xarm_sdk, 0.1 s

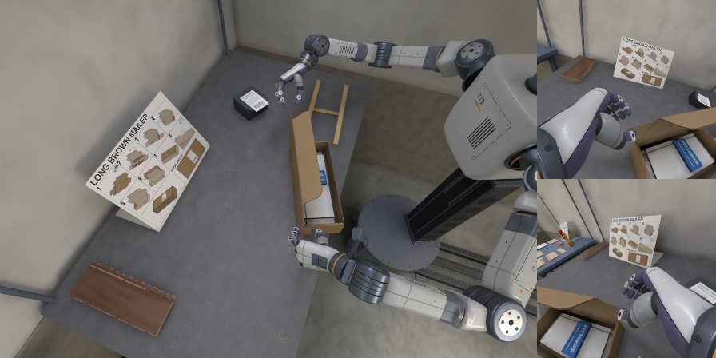R 652 -233 239, -2 77 -64, 100 1 -1, 28, tips 15 26 124, 21 69 125, 4 68 125, -12 69 122, -28 71 110. L 646 265 240, 0 -77 -64, -100 -1 1, 28, tips 15 -25 124, 21 -68 125, 4 -68 125, -13 -69 122, -27 -71 109. Base. Camera 757 527 982, -1 -50 -86, -100 4 0
right.set_servo_cartesian([651.8, -233.1, 238.5, -178.9, -50.0, 89.9])
right.set_gripper_position(245)
right.move_thumb(14.7, 25.7, 124.3)
right.move_index(21.0, 68.6, 125.0)
right.move_middle(4.0, 68.0, 125.0)
right.move_ring(-12.4, 69.1, 121.7)
right.move_little(-27.5, 70.8, 109.6)
left.set_servo_cartesian([645.9, 264.9, 239.7, 179.4, -50.0, -89.2])
left.set_gripper_position(249)
left.move_thumb(15.0, -25.2, 124.2)
left.move_index(21.1, -68.1, 125.3)
left.move_middle(4.2, -68.3, 125.2)
left.move_ring(-12.6, -69.0, 121.6)
left.move_little(-27.2, -71.1, 109.3)
base.move(0.0, 0.0, 0.0)

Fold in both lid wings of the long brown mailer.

right.set_servo_cartesian([650.9, -201.1, 212.6, -178.0, -50.1, 89.0])
right.set_gripper_position(246)
right.move_thumb(14.8, 25.4, 124.4)
right.move_index(21.0, 68.7, 124.9)
right.move_middle(4.1, 68.1, 125.1)
right.move_ring(-12.4, 69.2, 121.7)
right.move_little(-27.5, 70.7, 109.6)
left.set_servo_cartesian([645.6, 232.9, 212.7, 177.8, -50.0, -88.0])
left.set_gripper_position(247)
left.move_thumb(14.9, -25.7, 124.4)
left.move_index(21.1, -67.6, 125.2)
left.move_ring(-12.6, -68.9, 121.6)
left.move_little(-27.2, -70.9, 109.3)
